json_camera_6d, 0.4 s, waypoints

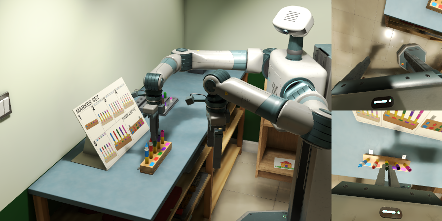R -49 115 1896, 0 90 43, 36 -40 84, 11. L 162 145 1456, 1 90 43, -4 -43 90, 128. Base. Camera 1836, 0 -90 -43
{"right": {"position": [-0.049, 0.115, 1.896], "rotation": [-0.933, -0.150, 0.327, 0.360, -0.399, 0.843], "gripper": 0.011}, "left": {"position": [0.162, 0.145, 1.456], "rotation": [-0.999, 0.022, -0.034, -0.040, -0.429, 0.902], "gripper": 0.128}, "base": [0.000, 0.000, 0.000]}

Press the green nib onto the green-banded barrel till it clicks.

{"right": {"position": [-0.049, 0.108, 1.893], "rotation": [-0.933, -0.150, 0.327, 0.360, -0.399, 0.843], "gripper": 0.000}, "left": {"position": [0.162, 0.145, 1.456], "rotation": [-0.999, 0.021, -0.035, -0.040, -0.429, 0.903], "gripper": 0.128}, "base": [0.000, 0.000, 0.000]}
